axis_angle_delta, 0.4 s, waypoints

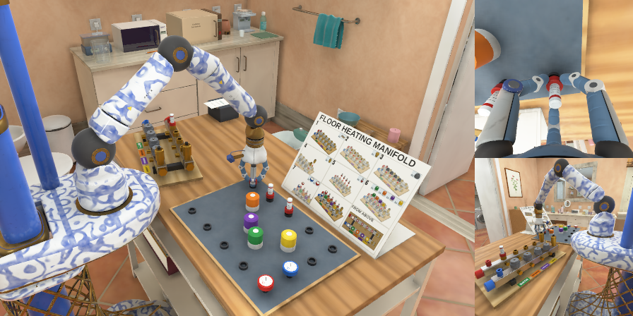R 553 -56 39, 0 1 -100, 60 80 1, 23, tips 0 -18 146, 17 10 146, -18 11 146. Base. Camera -97 -944 801, 47 71 -52, 84 -54 1

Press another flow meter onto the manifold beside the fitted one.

position: -0.3 0.8 3.5; rotation: 0.00 -0.01 1.00 2.2; gripper: 0.8; thumb: 0.0 0.9 -0.4; index: -1.1 -0.6 -0.5; middle: 1.2 -0.7 -0.5
base: 0.0 0.0 0.0
